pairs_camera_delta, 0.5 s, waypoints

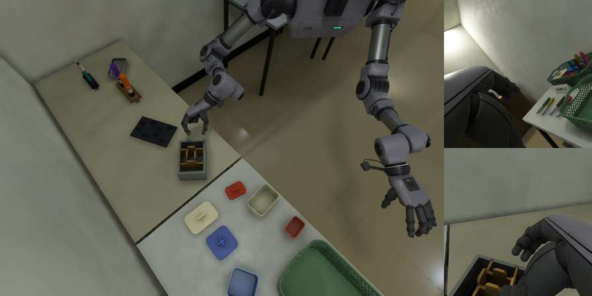R -107 -67 930, -4 85 53, -100 -2 -4, 44, tips 15 17 125, 23 76 125, 5 77 125, -11 40 66, -27 38 59. L 547 217 701, 13 88 46, -12 -45 88, 96, tips 15 12 123, 26 -105 124, 5 -106 125, -16 -106 122, -40 -102 103. Base. Camera 996, -1 -48 -88

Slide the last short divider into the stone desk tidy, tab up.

done
